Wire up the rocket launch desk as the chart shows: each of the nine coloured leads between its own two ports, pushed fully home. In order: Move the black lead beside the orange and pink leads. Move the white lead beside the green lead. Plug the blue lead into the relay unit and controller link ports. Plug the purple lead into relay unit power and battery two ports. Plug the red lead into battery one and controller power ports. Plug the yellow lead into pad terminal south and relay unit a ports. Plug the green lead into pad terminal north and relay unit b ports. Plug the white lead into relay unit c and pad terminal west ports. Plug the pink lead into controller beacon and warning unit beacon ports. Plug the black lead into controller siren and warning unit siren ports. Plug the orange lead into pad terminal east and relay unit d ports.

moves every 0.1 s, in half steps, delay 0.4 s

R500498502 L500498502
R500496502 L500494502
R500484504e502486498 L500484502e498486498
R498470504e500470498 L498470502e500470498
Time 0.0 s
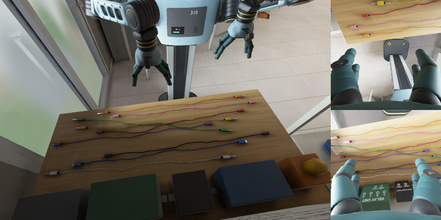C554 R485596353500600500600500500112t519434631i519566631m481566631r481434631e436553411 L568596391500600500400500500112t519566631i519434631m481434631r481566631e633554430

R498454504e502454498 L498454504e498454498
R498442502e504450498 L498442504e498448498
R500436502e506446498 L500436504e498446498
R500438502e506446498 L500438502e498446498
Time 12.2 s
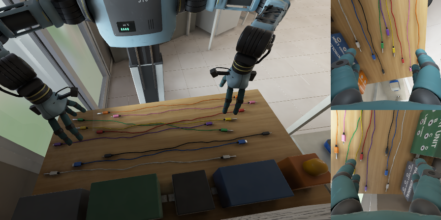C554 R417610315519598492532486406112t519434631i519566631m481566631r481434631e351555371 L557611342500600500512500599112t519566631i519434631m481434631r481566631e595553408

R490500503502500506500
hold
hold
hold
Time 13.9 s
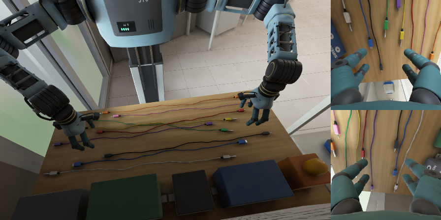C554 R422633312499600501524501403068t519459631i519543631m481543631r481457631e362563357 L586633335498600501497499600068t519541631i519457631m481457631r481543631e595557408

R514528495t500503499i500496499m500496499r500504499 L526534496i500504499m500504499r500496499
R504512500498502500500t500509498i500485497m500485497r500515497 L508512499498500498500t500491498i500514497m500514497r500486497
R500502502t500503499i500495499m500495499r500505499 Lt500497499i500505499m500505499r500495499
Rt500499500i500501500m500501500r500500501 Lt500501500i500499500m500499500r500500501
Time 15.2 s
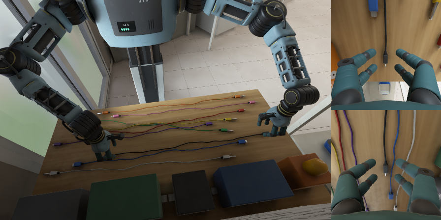C554 R436652306499600500514500401037t519473631i519527631m481527631r481473631e377574349 L609653330500600500487500599037t519527631i519473631m481473631r481527631e591566398

hold
R496522504501500486500t500504500i500496500m500496500r500505500 L500522504500498500500t500495500i500504500m500504500r500495500
R494544504504500474500 L502546504
R494554504504500476500t500504500i500496500m500496500e489520513 L500554502t500495500i500504500m500504500
R494548502t500503499i500496499m500496499r500504499 L498548502i500504499m500504499r500496499
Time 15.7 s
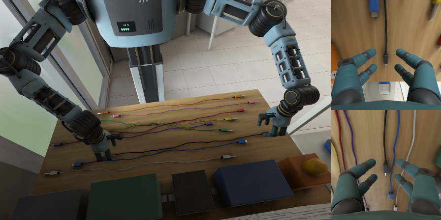C554 R436652306499600500514500401037t519473631i519527631m481527631r481473631e377574349 L609653330500600500487500599037t519527631i519473631m481473631r481527631e591566398

R496536502t500510497i500484495m500484495r500516495 L498536502t500491497i500514496m500514496r500486496
R500526502t500503500i500495499m500495499r500505499 L498526502t500497499i500504499m500504499r500496499e489508483
R500516502t500508498i500487496m500487496r500514496 L500514502t500492498i500511497m500511497r500489497
R500510502t500496502i500507503m500507503r500493503 L500506502t500504502i500494502m500494502r500506502
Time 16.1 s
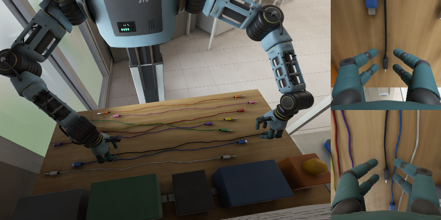C554 R435660306511599502514500401030t519477631i519523631m481523631r481478631e375576351 L609660330499600500486500599028t519522631i519477631m481477631r481523631e589569395

Rm500508503r500492503 L498502502t500505502
Rm500510503r500489503 Lt500507502m500492503r500509503
Rm500510503r500489503 Lt500507501m500494502r500507502
Rm500509502r500490502 Lt500506502m500495502r500507502
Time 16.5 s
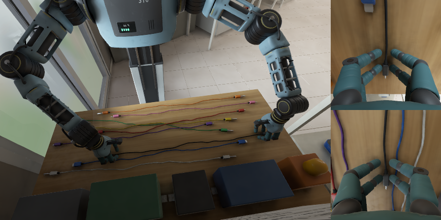C554 R435664306512599502514500401012t519484629i519513628m481514628r481487629e376578351 L609665330499600500486500599013t519516629i519486628m481486629r481514629e588571393

Rm500509502r500490502 Li500499501m500495502
Rt500505500i500495500m500500502r500500502 Lt500498501i500504501m500502502r500499502
R500502502m500497501r500503501 L496502504t500495500m500504500r500496500
R502500502500500502500t500505500i500494500 L494500504500502500500t500494500i500505500m500505500r500495500
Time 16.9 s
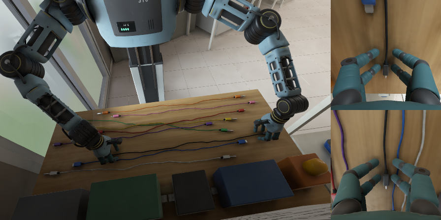C554 R435664306512599501514500401025t519479631i519521631m481519630r481482630e376578351 L609665330500600500486500599025t519521631i519479630m481481630r481519630e588571392

R504502502499498512500t500505500i500494500m500494500r500506500 L494500502500502500500t500494499i500506499m500507499r500493499
R504504502496498524500t500505500i500494500m500493500r500506500 Lt500494500i500506500m500506500r500494500
R502504502496500522500t500505500i500494500m500494500r500506500 L498500502500500498500t500495500m500505500r500495500
Rt500505500i500494500m500494500r500506500 Lt500495500i500505500m500505500r500495500
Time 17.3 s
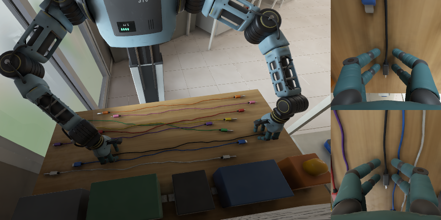C554 R435664306511599501514500401018t519483631i519517631m481520632r481480632e376578351 L609664330500600500486500599020t519518631i519482631m481480632r481519632e588571393

Rt500505500i500494500m500494500r500506500 Lt500495500i500505500m500501500r500499500
Rt500505500i500494500m500498499r500501499 Lt500495500i500505500
R498500502t500505500i500494500m500499499 Lt500495500i500505500r500500499
Rt500506500i500494500 Lt500495500i500505500
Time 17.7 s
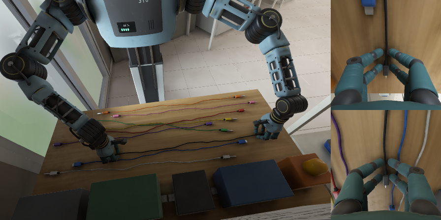C554 R436664306501600500514500401007t519488631i519512631m481515632r481486632e380578349 L609664330500600500487500599009t519512631i519487631m481486631r481514631e588571393

Rt500507499i500493499 L498500502t500494500i500506500
Rt500506498i500492497m500493498r500506498 Lt500493499i500507499
Rt500516491i500476486m500476489r500523490 Li500508499
Rt500526483i500463472m500463477r500536478 Lt500488494i500517492m500515494r500486495
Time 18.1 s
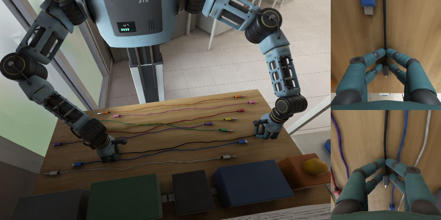C554 R436664306499600500514500401000t519493632i519507632m481514632r481486632e380578349 L609664330501600500487500599000t519507632i519492632m481486632r481514631e588571393

Rt500530479i500458465m500459470r500540471 Lt500478487i500531480m500530484r500471485
Rt500528481m500460471r500539472 Lt500470479i500542466m500540472r500461473
Ri500460467 Li500541466m500540471r500461473
Lr500462473
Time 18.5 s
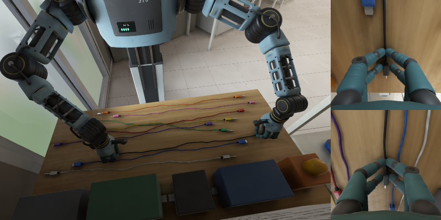C554 R436664306500600500514500401000t519494632i519506633m481513631r481488631e380578349 L609664330501600500487500599000t519506633i519492633m481486632r481514631e588571393

Li500540467m500539472
L498498504
R499478508 L499480510
R501452514 L499452516
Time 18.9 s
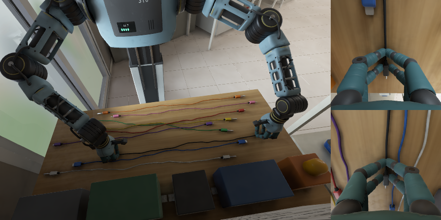C554 R436664306499600500514500401000t519496631i519505632m481512631r481489631e380578349 L608664329501600500487500599000t518504631i519494632m481489631r481512631e588571393

R502424532 L502424532500500500500
R502412554 L502408554
R504422581 L504420581
R505444599e463476517 L506442601
R506470613 L507468615
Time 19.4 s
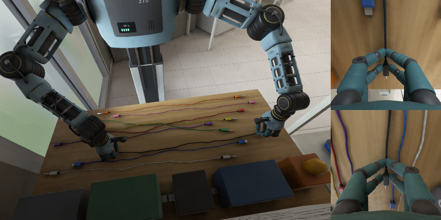C554 R436661307499600500514500401000t519496631i519505632m481512631r481489631e378577349 L609661331501600500487500599000t518504631i519494632m481489631r481512631e590569396

R509486619 L509484621
R509498625 L509494625
R509500625 L509498625
R509502625 L507500625
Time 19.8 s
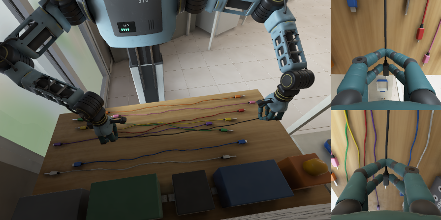C554 R437646322500600499514499401000t519496631i519505632m481512631r481489631e370571352 L610647345501600499487501599000t518504631i519494632m481489631r481512631e595560412

R507502623e499516508 L507502625e480464583
R507516619 L507514621
R508536613 L508534613
R507562595 L507560595
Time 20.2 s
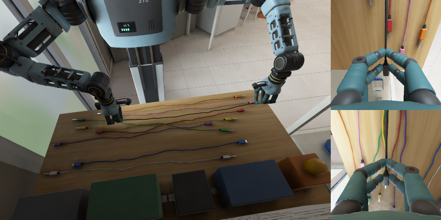C554 R439645344499600499514499401000t519496631i519505632m481512631r481489631e366572356 L612646367501600499487501599000t518504631i519494632m481489631r481512631e596552430

R505580573 L505580573
R501580546 L503578546500498500500
R500566528 L500564528
R499540514 L499538514
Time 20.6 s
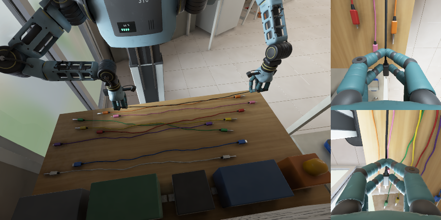C554 R441650365499600499514499401000t519496631i519505632m481512631r481489631e367577358 L614650389501600500487500599000t518504631i519494632m481489631r481512631e592546443

hold
hold
hold
hold
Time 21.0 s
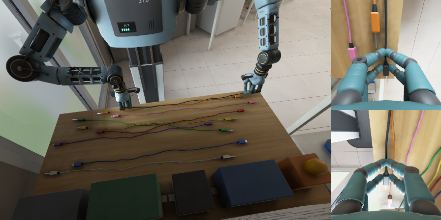C554 R442663373499600500514500401000t519496631i519505632m481512631r481489631e370586360 L614663396500600500486500599000t518504631i519494632m481489631r481512631e593548440

hold
hold
hold
hold
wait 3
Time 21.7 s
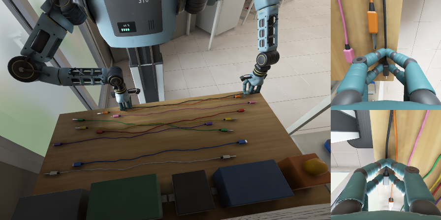C554 R442664373499600500514500401000t519496631i519505632m481512631r481489631e370586360 L614664397500600500486500599000t518504631i519494632m481489631r481512631e593548439

hold
hold
hold
hold
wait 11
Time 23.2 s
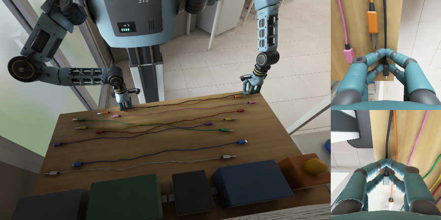C554 R442664373499600500514500401000t519496631i519505632m481512631r481489631e370586360 L614664397500600500486500599000t518503631i519494632m481489631r481512631e593548439

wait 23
Rt500525483i500461469m500462473r500538474 Lt500474482i500538469m500537473r500464475
Rt500512491i500476483m500475485r500524486 Lt500488490i500524483m500524485r500476486
Rt500490499i500504497m500499497r500500498 Lt500510498i500496496m500500497r500500497
Rt500482500i500521499m500514499r500485500 Lt500519500i500480499m500485500r500514500
Rt500477501i500525500m500516500r500483500 Lt500521501i500476500m500483500r500516500
Rt500484501i500520501m500516500r500484500 Li500481502m500484501r500516502
Ri500509500m500508500r500493500 Lm500493501r500508501
Ri500502500m500502500 Lr500502500
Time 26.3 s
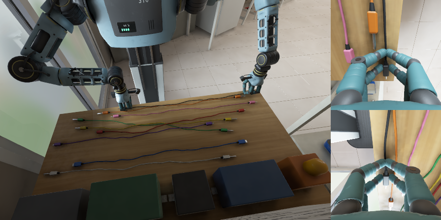C554 R442664373499600500514500401000t519492629i519506630m481513631r481487631e370586360 L614664397500600500486500599000t518508629i519494629m481487630r481513630e593548439

Rr500501500 Li500499500m500501500r500499500
hold
R496492500 L496488500
R494468494e495480492 L489466491
